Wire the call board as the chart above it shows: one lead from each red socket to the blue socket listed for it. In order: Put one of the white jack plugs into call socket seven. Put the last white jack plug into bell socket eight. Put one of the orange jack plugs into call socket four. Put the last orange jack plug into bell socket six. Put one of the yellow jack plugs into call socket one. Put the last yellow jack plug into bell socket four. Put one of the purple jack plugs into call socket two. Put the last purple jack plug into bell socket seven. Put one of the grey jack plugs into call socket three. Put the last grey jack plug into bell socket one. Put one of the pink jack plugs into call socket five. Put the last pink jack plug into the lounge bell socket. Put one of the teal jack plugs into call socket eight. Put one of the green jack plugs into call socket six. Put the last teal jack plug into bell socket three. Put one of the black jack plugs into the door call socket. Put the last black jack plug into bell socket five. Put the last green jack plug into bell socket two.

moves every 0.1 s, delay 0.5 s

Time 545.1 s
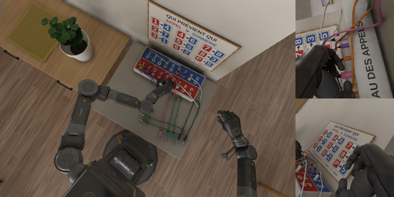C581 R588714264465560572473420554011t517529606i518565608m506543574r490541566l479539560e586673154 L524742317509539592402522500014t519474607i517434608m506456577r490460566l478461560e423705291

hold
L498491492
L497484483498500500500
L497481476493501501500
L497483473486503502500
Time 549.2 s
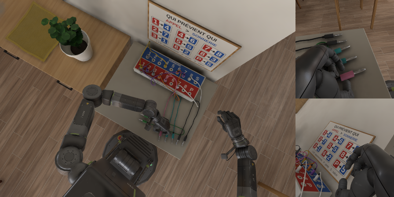C581 R588714264465560572473420554011t517529606i518565608m506543574r490541566l479539560e586673154 L517761237485587452404500529011t517472607i517435608m506456574r490460566l478461560e426714286

L502505499500500500500
Lt499496500i500504500
Li500504501
Li500504501
Lt499497501i500504501
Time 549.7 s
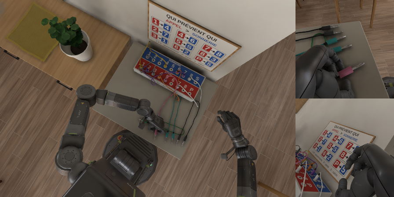C581 R588714264465560572473420554011t517529606i518565608m506543574r490541566l479539560e586673154 L510764239486587452404500529010t518471606i518435608m506456574r490460566l478461560e418715286

Li500504501
Lt499497500i500505500
Lt499499500i500501500
Lt500492496i502509496m500500499r500500498l501500499
Lt502482490i504517489m500500497r500500497l501500497
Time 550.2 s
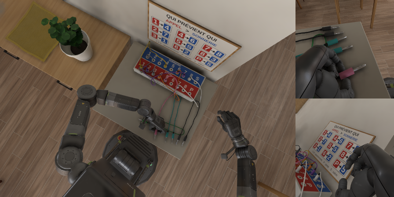C581 R588714264465560572473420554011t517529606i518565608m506543574r490541566l479539560e586673154 L511764239486587452404501528006t518469606i518438607m506456574r490460566l478461560e419715286

Lt502476485i505522484m500500497
Lm500500497r500500497l501500497
Li505521486m500500497r500500497l501500497
Lm500500497
Lm500500497r500500497l500500498
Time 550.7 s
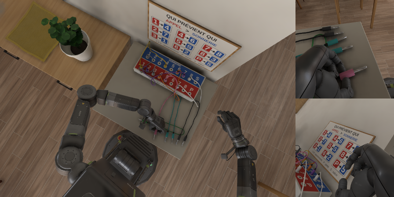C581 R588714264465560572473420554011t517529606i518565608m506543574r490541566l479539560e586673154 L511764239486587452404501528003t519467606i519442607m506456574r490460566l479461559e419715286

hold
Lm500500497r499500497l500499498
hold
Lm500500497r500499498
Lm500499498l500499499
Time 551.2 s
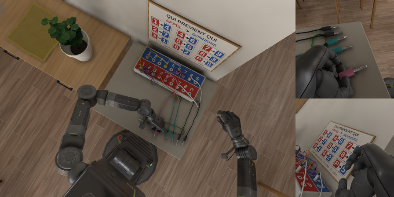C581 R588714264465560572473420554011t517529606i518565608m506543574r490541566l479539560e586673154 L511764239486587452404501528000t519464605i519443606m507456569r491460561l480461555e419715286

hold
Lm500499499r499499499
hold
Lr500499499l500499499
L499499501502500500500
L501488503505499499500
L505476507509499498500i505522485r499499499
L509466511512498497500t502481488i504520487m500500499
L513462516514498496500t501485492i503516491m500499498r500499498l500499499
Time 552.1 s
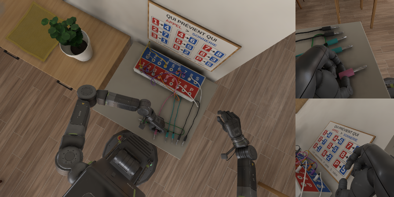C581 R588714264465560572473420554011t517529606i518565608m506543574r490541566l479539560e586673154 L511764239487587452404501528001t519464605i519443606m507455563r490459557l479459552e419715286

L517461521516498496500t501489494i502512493e514472511
L521461525517498495500t501490495i502511494r500499499e517470510
L522463527518498495500m500501501
L523466529518498496500r500500501l500501501
L524468530518498496500
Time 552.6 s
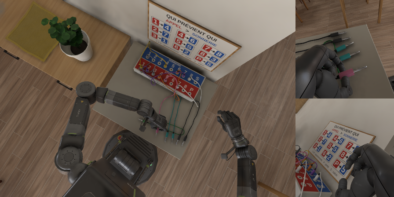C581 R588714264465560572473420554011t517529606i518565608m506543574r490541566l479539560e586673154 L514754244491593465403500526001t518464605i519442607m507455562r490457556l478458551e420709289

L524471531517498496500
L526473533518498495500
L527475533518498495500t503488493i499512493l501500500
L527476534518498496500
L527478534518498496500t504486492i500514491
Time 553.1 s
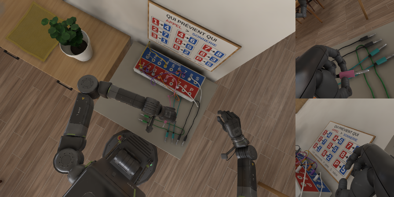C581 R588714264465560572473420554011t517529606i518565608m506543574r490541566l479539560e586673154 L526735259499600496403499522001t517465606i522443607m507455562r490457555l478458550e429695293

L527480535518498496500t504483490i499516489e520483495
L527482535518498496500t504481488i501518487
L528483536518498496500t503479487i504520487
L529486537519498497500t504477485i505521485
L529488537519498497500
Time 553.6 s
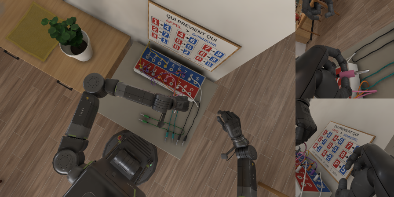C581 R588714264465560572473420554011t517529606i518565608m506543574r490541566l479539560e586673154 L541722279505596529402500519001t517465606i523443607m507455562r490457556l478458551e440685293

L530492538519498496500t503477485i505521485
L530496538518498496500e525499486
L525508533518499497500
L517526522518499497500
L508541511517498497500
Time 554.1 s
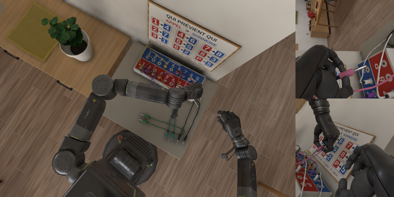C581 R588714264465560572473420554011t517529606i518565608m506543574r490541566l479539560e586673154 L557712300508580559401499515001t519465605i519443607m507455562r490457556l478458551e451678290

L502544503516498498500
L499538499513499498500
L498530498510500498500t501481489i504519488
L498520498507500499500t501485492i503515491m500499499r499499499l500499499
L499509498t500489495i502512494
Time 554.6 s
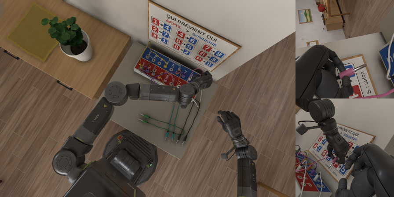C581 R588714264465560572473420554011t517529606i518565608m506543574r490541566l479539560e586673154 L570715317509559580401499511000t520464605i519443607m507455562r490457556l478458551e463681283

L499502499501500500500t501490495i502511494
Lm500500501l500500501
hold
hold
hold
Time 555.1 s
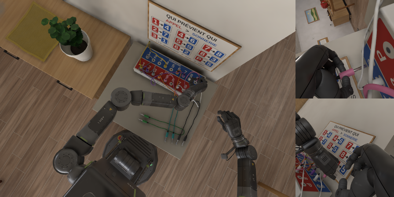C581 R588714264465560572473420554011t517529606i518565608m506543574r490541566l479539560e586673154 L571733318508540591400500509001t519465605i519443607m507454562r490457555l478458550e466694279

L498499501
hold
Lm500501500r500501501l501501500
L498498500
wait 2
L501500498498500503500
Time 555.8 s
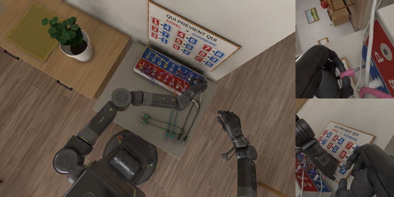C581 R588714264465560572473420554011t517529606i518565608m506543574r490541566l479539560e586673154 L571733318508539592400500509002t519465606i518443608m507454562r489456555l477457550e466695279

L504502497496500506500e512491494
L504503497497500504500
L501504498
L498506500499500500500
L497506500
L498504500
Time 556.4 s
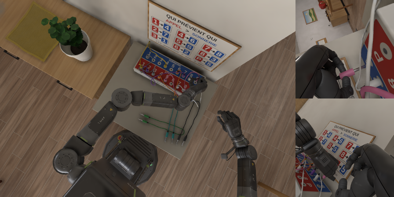C581 R588714264465560572473420554011t517529606i518565608m506543574r490541566l479539560e586673154 L571734318507541591400497509002t520465606i518443608m507455562r490457556l478458551e466694278

hold
Lt500490495
hold
hold
hold
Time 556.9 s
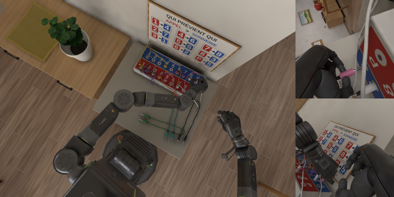C581 R588714264465560572473420554011t517529606i518565608m506543574r490541566l479539560e586673154 L572737317506544590401494509002t520465606i518443608m507455562r490457556l478458551e469694277

hold
L498498499
hold
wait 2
L498502500
L498506500
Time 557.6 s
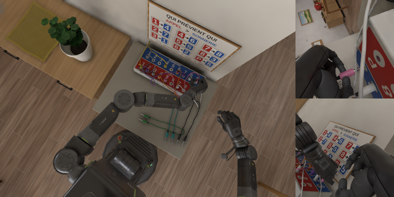C581 R588714264465560572473420554011t517529606i518565608m506543574r490541566l479539560e586673154 L572737317506544590401494509002t519465606i518443608m507455562r490457556l478458551e469694277

L498509500
L498509500
L497511499t501486493i503514492
L496513500t501483491i503516490
L496512501t501481489i504518488
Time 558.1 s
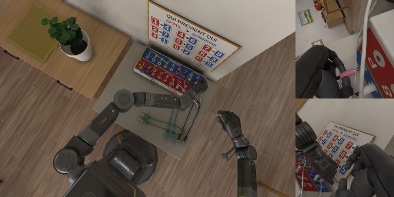C581 R588714264465560572473420554011t517529606i518565608m506543574r490541566l479539560e586673154 L572737317506544590401495509002t519465606i518443608m507455562r490457556l478458551e469694277

L495515500t503479488i505520487
L495517500t504477486i505522484
L495519501t504477485i505523483
hold
Lt504477486
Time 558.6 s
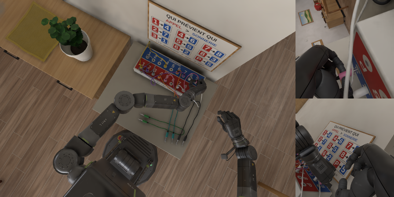C581 R588714264465560572473420554011t517529606i518565608m506543574r490541566l479539560e586673154 L572741317506543590401495509001t518465605i518443607m507455562r490457556l478458551e469697276

L495509500
hold
hold
L496505500
L498500500
